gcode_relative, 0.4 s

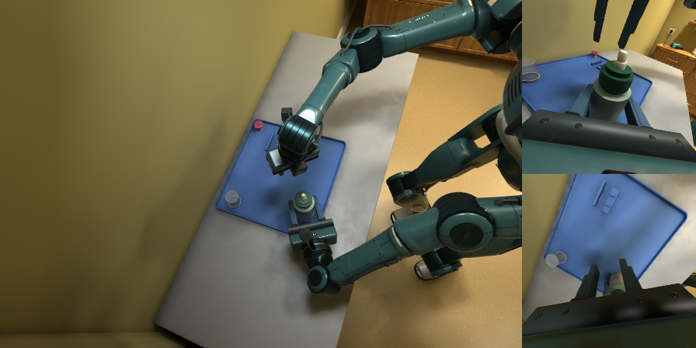R 578 -130 135, 8 -19 -98, -99 -12 -5, 38. L 567 -53 63, -8 -97 -22, -100 8 0, 52. Base. Camera 648 237 886, 0 -44 -90, -96 26 -13

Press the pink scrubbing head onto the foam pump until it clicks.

T1 G91 G1 X12.1 Y-92.2 Z-11.1 A-15.9 B-1.3 C7.5 S37.5
T2 G91 G1 X0.0 Y0.0 Z0.0 A0.0 B0.0 C0.0 S42.4
